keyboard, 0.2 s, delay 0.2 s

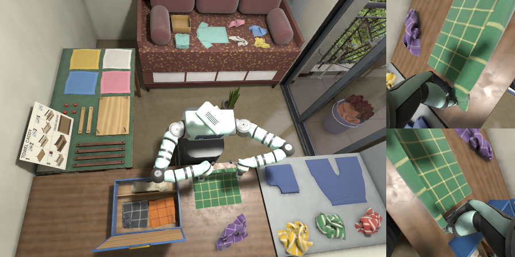R 165 1455 388, -31 80 51, 15 57 -81, 0, tips 12 40 103, 22 39 105, 2 40 106. L 462 1472 427, 21 80 56, -1 -57 82, 0, tips 9 -34 105, 18 -41 105, 4 -44 107. Base. Camera 1580, 8 89 45, 100 -9 0

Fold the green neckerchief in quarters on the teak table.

R> s1 L> a1 f1
